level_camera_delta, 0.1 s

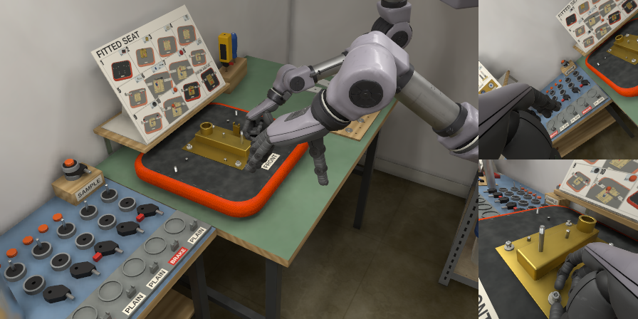R 37 836 1152, 3 91 -42, -100 6 5, 8, tips 16 30 108, 22 63 110, 5 44 74, -11 40 66, -27 38 59. L 75 494 597, -4 100 -8, 87 0 -49, 96, tips 15 12 123, 26 -105 124, 5 -106 125, -16 -106 122, -40 -102 103. Base. Camera 893, -2 62 79, 100 3 0

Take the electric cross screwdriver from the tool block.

R500495501500500500501t500500500i500500500m500500500r500500500l500500500 Lt500500500i500500500m500500500l500500500 B500500500
